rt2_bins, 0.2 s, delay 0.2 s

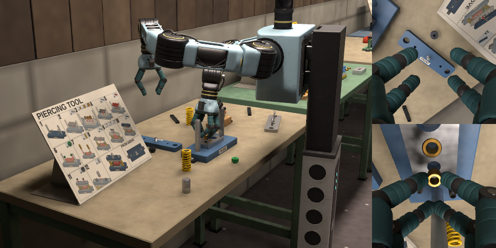R 308 91 77, 6 24 -97, -97 25 0, 9, tips 19 -12 130, 19 13 130, -19 5 127, -19 -5 127. L 483 159 245, -1 0 -100, 86 51 -1, 34, tips 19 25 131, 19 -25 131, -19 -25 131, -19 25 131. Base. Camera -301 1716 665, 37 -88 -30, -92 -38 -1

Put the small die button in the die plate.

0 128 128 126 128 128 128 255 128 128 128 128 128 128 128 128 128 128 128 128 128 128 128 128 128 128 176 128 128 128 128 128 128 128 128 128 128 128 128 128 128 128
